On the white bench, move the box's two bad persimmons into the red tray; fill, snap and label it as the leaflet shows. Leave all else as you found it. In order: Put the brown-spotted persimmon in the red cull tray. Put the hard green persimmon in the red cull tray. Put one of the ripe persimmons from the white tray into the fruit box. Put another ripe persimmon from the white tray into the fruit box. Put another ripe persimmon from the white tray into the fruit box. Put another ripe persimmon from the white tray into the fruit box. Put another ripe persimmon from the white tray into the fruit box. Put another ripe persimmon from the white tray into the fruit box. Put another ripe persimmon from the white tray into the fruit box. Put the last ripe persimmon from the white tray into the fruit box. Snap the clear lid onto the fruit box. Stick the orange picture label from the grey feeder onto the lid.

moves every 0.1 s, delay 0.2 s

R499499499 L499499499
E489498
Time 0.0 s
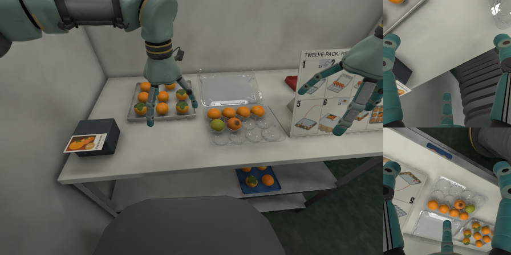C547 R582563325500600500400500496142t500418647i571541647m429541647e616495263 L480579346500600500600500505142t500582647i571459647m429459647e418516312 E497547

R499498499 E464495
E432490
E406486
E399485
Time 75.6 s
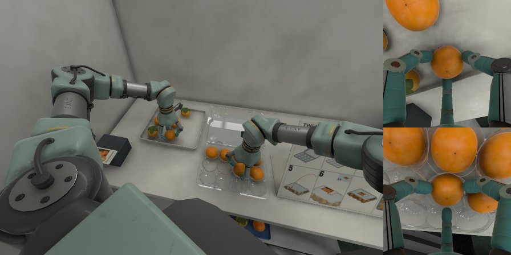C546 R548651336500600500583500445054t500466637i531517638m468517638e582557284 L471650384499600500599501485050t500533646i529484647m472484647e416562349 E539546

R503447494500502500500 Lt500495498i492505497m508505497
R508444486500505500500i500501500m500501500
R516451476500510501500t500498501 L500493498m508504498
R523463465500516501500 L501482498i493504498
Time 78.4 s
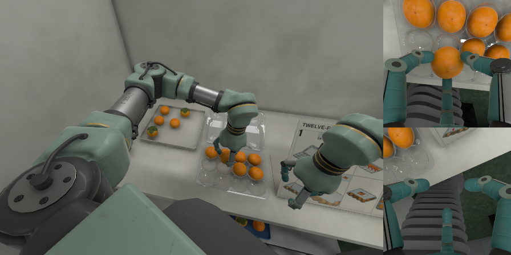C546 R573619300500600500537500407059t500462639i533519639m468519639e613526251 L532633340500600500589500545046t500532646i527485646m473485646e466564359 E539546

hold
hold
R500500499
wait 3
L500511499i493503498m506504498
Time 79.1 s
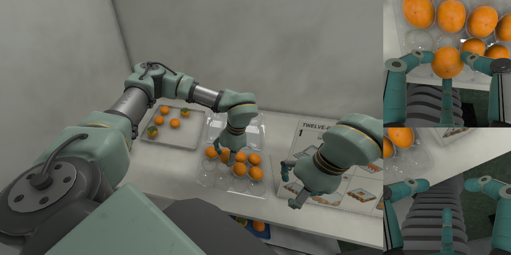C546 R573619300500600500537500407059t500462639i533519639m468519639e613527252 L532633340500600500589500545046t500532646i527485646m473485646e466564359 E539546

L500523499
L500532498
L500531498
L500526499
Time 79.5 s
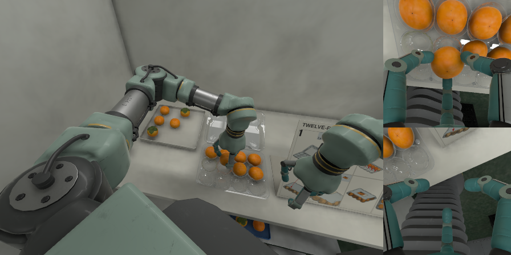C546 R573619300500600500537500407059t500462639i533519639m468519639e613527252 L532638340500600500590500545046t500532646i527484646m473485646e466566359 E539546

L499520499t500496499i495502499m505503499
L499512499t500499500i498501500m502501500
Lt500501500i501500500m499500500
Lt500502500i502499500m498499500
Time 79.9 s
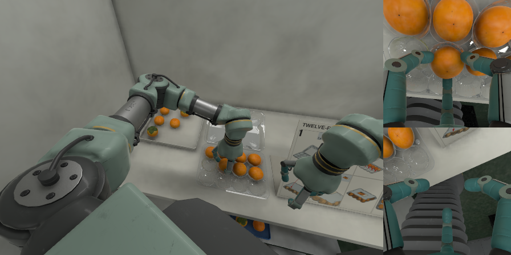C546 R573619300500600500537500407059t500462639i533519639m468519639e613527251 L532647340500600500590500545047t500532646i527484646m473485646e466572358 E539546

Lt500503500i502499500
Lt500502500i502498500m497498500
Li502499500
Lt500501500
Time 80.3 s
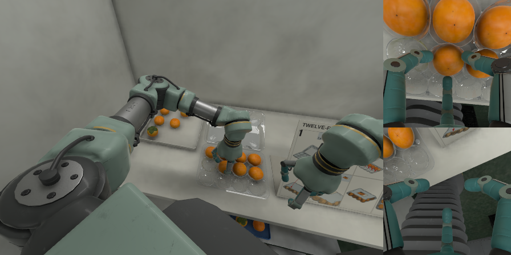C546 R573619300500600500537500407059t500462639i533519639m468519639e613527252 L532648340500600500590500545053t500535646i530483647m470484647e466573358 E539546

L500497499m499499500
L500488498
L500476499
L499461500
L496451502500501500500t500504500i504497500m496498500
